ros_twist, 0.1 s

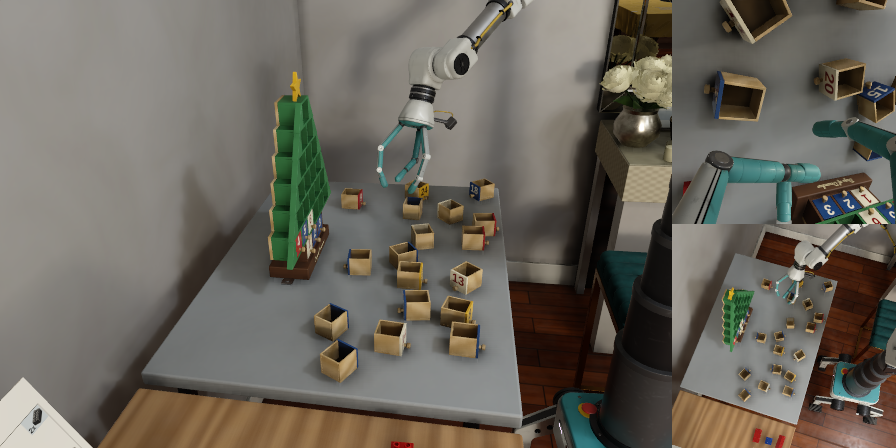R 531 -271 93, 21 40 -89, 40 80 45, 58, tips 0 30 179, 33 19 200, -33 19 200. Camera 515 976 653, 12 -88 -47, -99 -12 -5

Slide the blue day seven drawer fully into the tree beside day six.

twist: {linear: {x: -0.058, y: -0.107, z: -0.077}, angular: {x: 0.15, y: -0.06, z: 0.55}}
gripper: {position: 0.058}
thumb: {thumb_x: 0.000, thumb_y: 0.000, thumb_z: 0.000}
index: {index_x: 0.000, index_y: 0.000, index_z: 0.000}
middle: {middle_x: 0.000, middle_y: 0.000, middle_z: 0.000}
